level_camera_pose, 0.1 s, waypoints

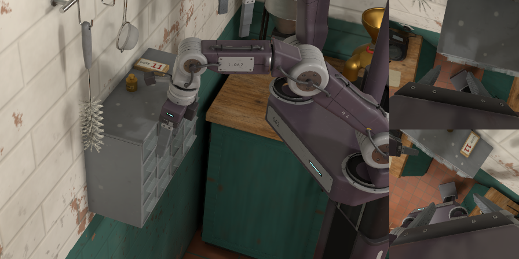R 141 834 1461, 0 100 0, -41 0 91, 110. L -14 1029 1207, -19 98 7, 35 -1 94, 76. Camera 2415, 3 63 77, 100 -5 0
R535708615500600500459500591110 L497757552481598507535499594076

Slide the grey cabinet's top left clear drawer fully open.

R536708615 L496758552481598508535499593076
